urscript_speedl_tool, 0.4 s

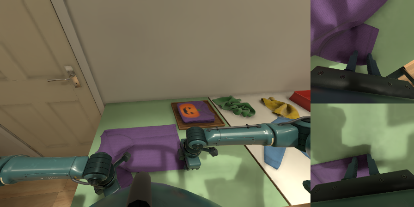R 138 549 224, -1 100 1, 10 1 -100, 26. L -159 549 129, 0 100 0, 60 0 -80, 26. Base. Head -6 40. Camera 1343, 0 64 76, 100 0 0

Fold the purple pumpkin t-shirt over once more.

speedl(in_tool([0.000, -0.004, -0.001, 0.00, 0.00, 0.00]), a=5) # right
rq_move(204) # right
speedl(in_tool([0.000, -0.004, -0.002, 0.00, 0.00, 0.00]), a=5) # left
rq_move(203) # left
set_base([0.000, 0.000, 0.000])
set_head([0.00, 0.00])
